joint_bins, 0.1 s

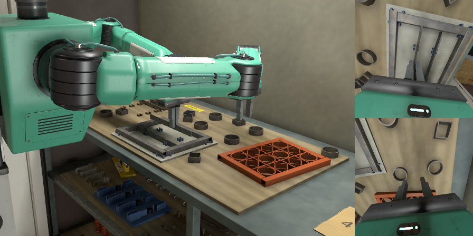R joints 85 9 -88 58 -95 88 -49, 730 -32 961, -1 0 -100, 99 13 -1, 36. L joints 90 31 -101 110 -95 79 -3, 516 87 932, 0 0 -100, -99 -13 0, 4. Torso joints 660. Base. Camera -190 -1064 1422, 50 80 -33, 85 -53 1

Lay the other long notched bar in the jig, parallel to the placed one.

128 128 128 128 128 128 128 83 127 128 128 128 127 128 128 1 128 128 128 128
